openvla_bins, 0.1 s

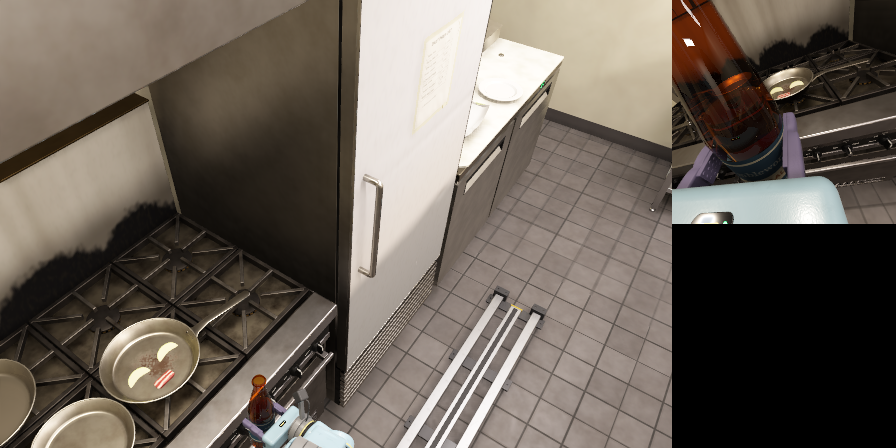R -159 419 1274, -80 -39 46, 60 -47 64, 58. Base. Camera 1435, 1 -72 -70

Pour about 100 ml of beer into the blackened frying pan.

109 128 133 117 126 131 172 128 128 128
